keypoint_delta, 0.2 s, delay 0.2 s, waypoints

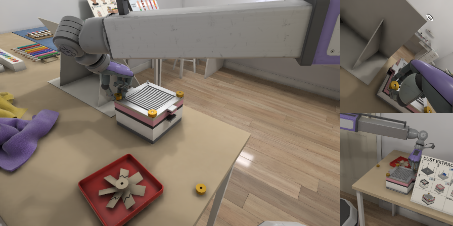R -147 339 561, 0 100 0, 60 0 80, 17, tips 15 31 122, 24 63 123, 6 63 123, -8 28 64, -17 31 56. Base. Camera 1216, 3 58 81, 100 -5 0

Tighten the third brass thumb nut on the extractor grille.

R500499500509501512491501489t501505499i499497500m500497499r500500500l500500500 B500500500
